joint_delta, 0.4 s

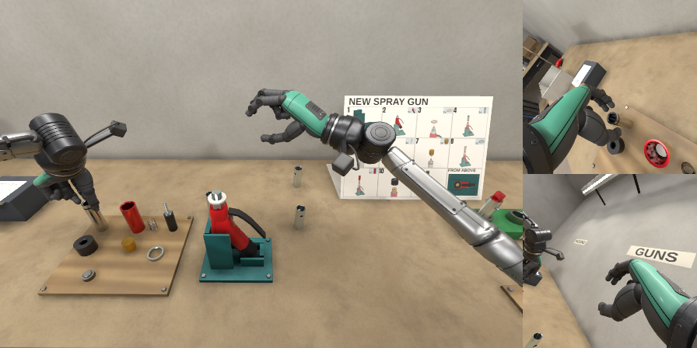R joints 65 34 -43 91 123 -26 -59, 648 3 1011, 42 76 -49, 25 43 87, 45, tips 15 17 124, 23 77 125, 6 77 125, -10 40 66, -22 39 59. L joints 127 61 -122 96 62 -81 99, 590 405 846, -1 1 -100, -51 -86 0, 42, tips 15 -18 124, 24 -75 125, 6 -75 125, -10 -40 66, -22 -39 59. Torso joints 156. Base. Head 0 22. Camera 201 0 1209, 81 0 -59, 0 -100 0

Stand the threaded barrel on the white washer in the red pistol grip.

R500500500500500500500501t500500500i500500500m500500500r500500501l501500500 L485499498499491510511499t500500500m500501500r500500500l500500500 B500500500
